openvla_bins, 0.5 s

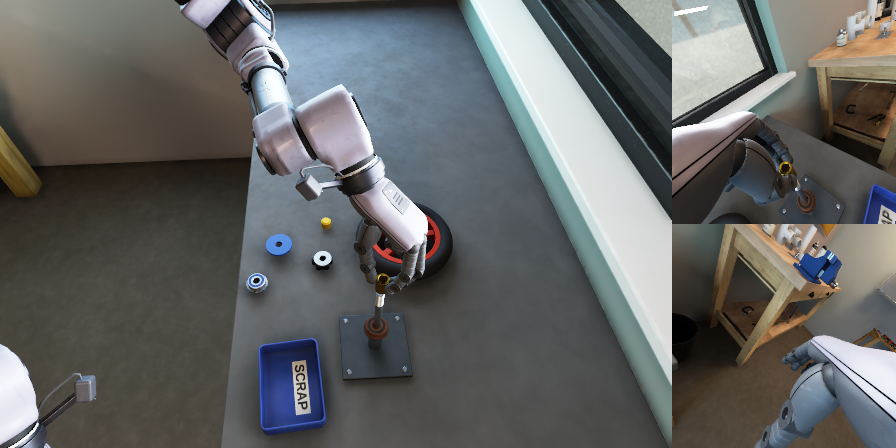R -312 366 551, 1 63 77, 34 73 -60, 96, tips 15 -12 123, 26 105 124, 5 106 125, -16 106 122, -40 102 103. L 65 76 609, -11 81 57, -91 -32 28, 12, tips 15 -32 124, 22 -59 125, 5 -59 125, -12 -42 56, -28 -40 51. Base. Camera 735, -1 -63 -77

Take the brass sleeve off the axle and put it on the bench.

128 128 128 128 128 128 255 128 128 128 128 128 128 128 128 128 128 128 128 128 128 128 132 119 132 128 128 128 0 128 128 128 128 128 128 128 128 128 128 128 128 128 128 128 128 128 128
